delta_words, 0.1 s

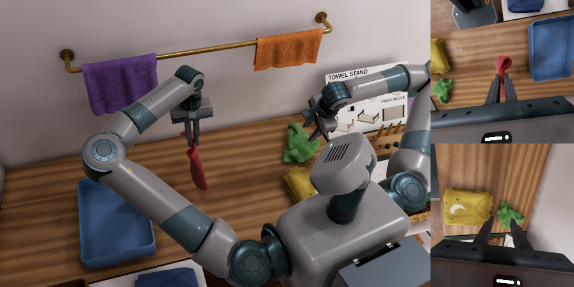R 341 1028 1018, -9 94 33, -25 -34 91, 46. L -76 968 912, 0 100 0, -97 0 -26, 11. Base. Camera 2099, 0 73 68, 100 0 0

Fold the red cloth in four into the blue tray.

L right 0 close 3 B500500500
